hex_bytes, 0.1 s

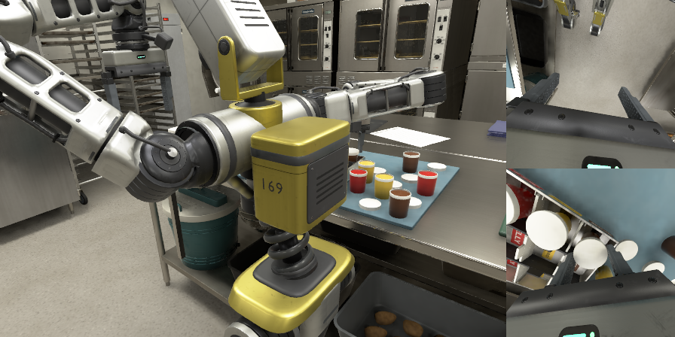R 327 374 1112, 0 100 0, 100 0 10, 58. L -238 119 692, 0 100 0, -67 0 -74, 110. Base. Camera 465, -2 36 93, 100 6 0

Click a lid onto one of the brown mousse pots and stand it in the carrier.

7F77FA803800800800556800800800800800800000800800800
